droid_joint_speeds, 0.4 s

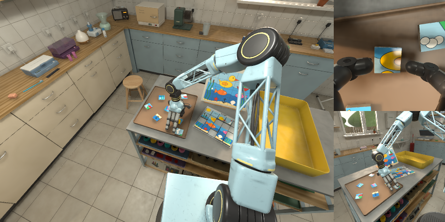R joints 9 52 44 107 -47 58 -95, 599 204 34, -17 -19 -97, -91 40 9, 49, tips 0 -37 159, 30 125 157, 0 35 161, -30 119 162. Torso joints 577. Base. Camera 16 214 843, 62 8 -78, 14 -99 0

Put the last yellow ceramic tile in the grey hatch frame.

[-0.01, 0.03, -0.02, -0.01, -0.02, -0.02, 0.01, 0.67, 0.000, 0.000, 0.000, 0.000, 0.000, 0.000, 0.000, 0.000, 0.000, 0.000, 0.000, 0.000, 0.000, 0.000, 0.000, 0.000]
